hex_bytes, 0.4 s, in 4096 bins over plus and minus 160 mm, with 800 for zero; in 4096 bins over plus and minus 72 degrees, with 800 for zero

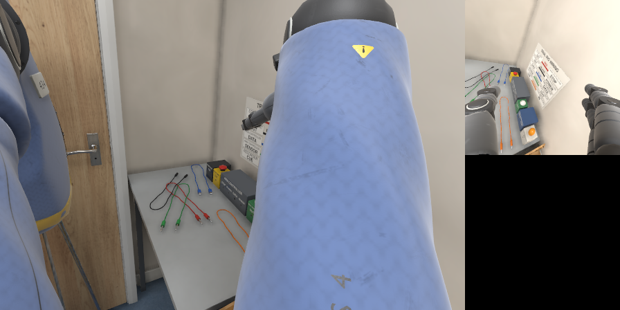R 131 111 562, 12 36 93, 92 -39 4, 152, tips 0 -92 177, 15 90 178, -15 90 178. Base. Camera 612, 3 37 93, 100 -9 0

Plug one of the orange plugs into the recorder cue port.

80B7F67F38037FE8040008008008008008008008008008008BA857885
